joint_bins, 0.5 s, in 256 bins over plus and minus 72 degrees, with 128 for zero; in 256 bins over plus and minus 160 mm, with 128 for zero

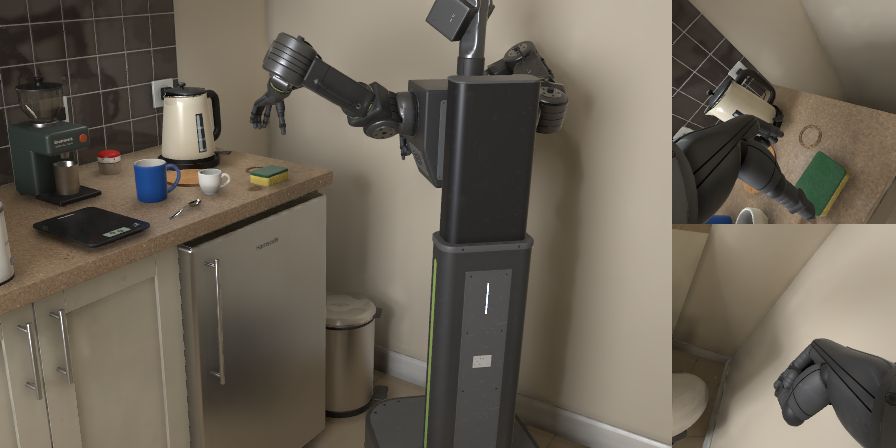R joints 108 16 -128 105 37 -47 106, 552 21 902, 19 9 -98, 93 30 21, 0, tips 19 37 68, 14 41 105, 5 36 63, -8 34 56, -19 32 50. L joints 47 134 -45 137 87 -51 54, 319 453 1059, 0 0 -100, -87 -48 0, 81, tips 13 10 103, 18 -89 104, 3 -90 105, -11 -90 102, -24 -88 86. Torso joints 680. Camera -1706 630 1512, 93 -16 -34, -17 -99 1

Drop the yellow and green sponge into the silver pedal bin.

92 131 133 107 81 137 131 0 126 128 128 129 127 128 128 128 128 128 128 128 128 128 128 122 125 125 136 107 119 165 255 128 128 128 128 128 128 128 128 128 128 128 128 128 128 128 128
